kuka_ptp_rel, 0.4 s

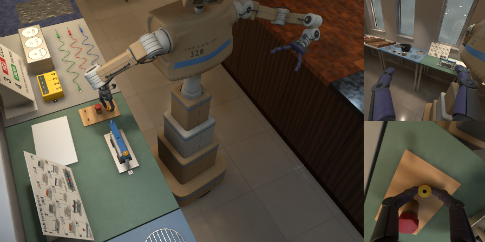R joints -31 60 -114 84 56 -23 61, -229 -445 25, 0 0 -100, 95 31 0, 25, tips 0 -20 147, 0 21 147. L joints 16 63 8 96 -78 51 137, 347 301 449, 17 -98 -14, -96 -20 19, 126, tips 0 75 146, 0 -74 147. Torso joints 723. Base. Camera 1051 -881 1528, -49 38 -78, 59 81 3

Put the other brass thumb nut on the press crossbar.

R: GRIP(7.3)
R: SET_thumb({thumb_x 0.0, thumb_y 13.2, thumb_z -5.9})
R: SET_index({index_x 0.0, index_y -16.3, index_z -7.9})
